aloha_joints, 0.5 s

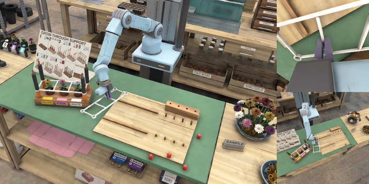R joints 14 57 4 88 19 42 -122, 645 -54 48, 11 34 -93, 96 -28 1, 5. Torso joints 571. Base. Camera 1703 525 1064, -73 -27 -63, -39 92 5
[0.250, 0.993, 0.068, 1.545, 0.340, 0.739, -2.131, 0.07, 0.571, 0.000, 0.000, 0.000]

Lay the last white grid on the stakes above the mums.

[0.228, 0.935, 0.040, 1.561, 0.338, 0.789, -2.133, 0.00, 0.571, 0.000, 0.000, 0.000]
